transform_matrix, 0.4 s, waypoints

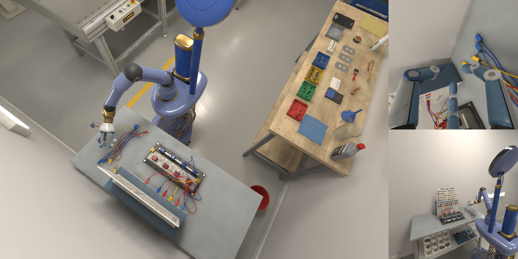R 638 -66 154, 79 37 -49, -58 19 -80, 40, tips 0 -28 147, 25 14 146, -24 14 146. Base. Camera 665 532 1315, -35 -15 -92, -54 84 7
matrix: 0.200 -0.576 0.793 0.638 -0.910 0.191 0.369 -0.066 -0.364 -0.795 -0.485 0.154; gripper: 0.040; thumb: 0.000 -0.028 0.147; index: 0.025 0.014 0.146; middle: -0.024 0.014 0.146
base: 0.000 0.000 0.000

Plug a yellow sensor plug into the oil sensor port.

matrix: 0.502 -0.577 0.644 0.692 -0.863 -0.290 0.413 -0.001 -0.051 -0.764 -0.644 0.083; middle: -0.025 0.014 0.146
